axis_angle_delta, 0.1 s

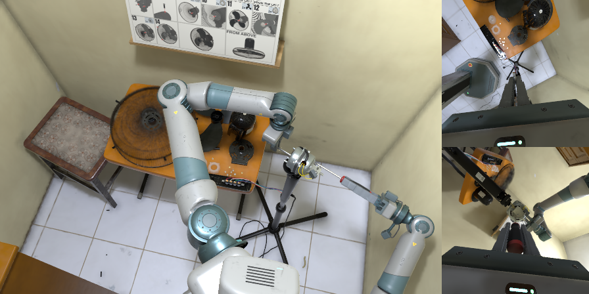R 561 183 994, -38 92 0, -53 -22 82, 29. L 440 419 987, 0 0 -100, 92 38 0, 7. Base. Camera -14 -29 2259, 21 39 -90, 85 -52 -3

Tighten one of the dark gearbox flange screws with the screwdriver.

right position: 0.2 -0.4 0.0; rotation: 0.38 -0.93 0.00 16.2; gripper: 1.9
left position: 0.0 0.0 0.0; rotation: 0.86 -0.44 -0.27 0.2; gripper: 0.0
base: 0.0 0.0 0.0
